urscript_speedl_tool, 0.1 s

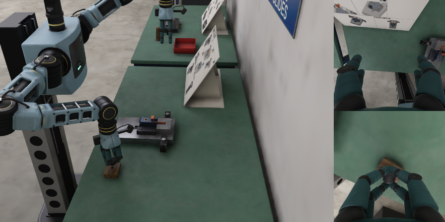R -209 793 890, 0 100 0, 46 0 -89, 0, tips 20 -4 129, 19 6 131, -19 5 131, -19 -5 130. L -10 536 1453, 0 100 0, -2 0 -100, 112, tips 19 66 131, 19 -66 131, -19 -66 131, -19 66 131. Base. Camera 847, -1 55 84, 100 1 0

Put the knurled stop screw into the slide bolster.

speedl(in_tool([0.130, -0.054, -0.062, 0.00, 0.02, -1.28]), a=5) # right
rq_move(254) # right
set_thumb([0.000, 0.000, 0.000]) # right
set_index([0.000, 0.000, 0.000]) # right
set_middle([0.000, 0.000, 0.000]) # right
set_ring([0.000, 0.000, 0.000]) # right
speedl(in_tool([0.000, 0.000, 0.000, 0.00, 0.00, 0.00]), a=5) # left
rq_move(0) # left
set_thumb([0.000, 0.000, 0.000]) # left
set_index([0.000, 0.000, 0.000]) # left
set_middle([0.000, 0.000, 0.000]) # left
set_ring([0.000, 0.000, 0.000]) # left
set_base([0.000, 0.000, 0.00])
